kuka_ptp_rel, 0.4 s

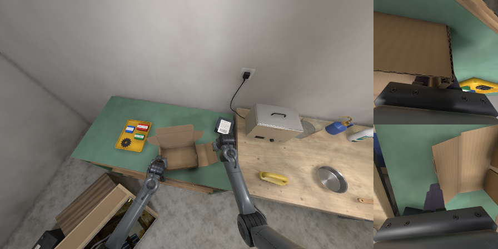R joints 5 0 0 91 8 -88 -7, 491 -258 63, 14 -1 -99, 1 100 -1, 0. L joints 3 13 -37 90 14 -61 24, 488 127 23, 49 3 -87, 2 100 4, 28. Torso joints 697. Base. Camera 228 -10 875, 51 -8 -85, -15 -99 0

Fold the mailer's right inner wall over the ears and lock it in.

R: PTP_REL {A1 -0.41, A2 0.89, A3 -6.91, A4 2.42, A5 2.36, A6 -0.81, A7 4.66}
R: GRIP(0.5)
L: PTP_REL {A1 0.04, A2 -0.07, A3 -0.10, A4 -0.05, A5 0.08, A6 0.00, A7 0.02}
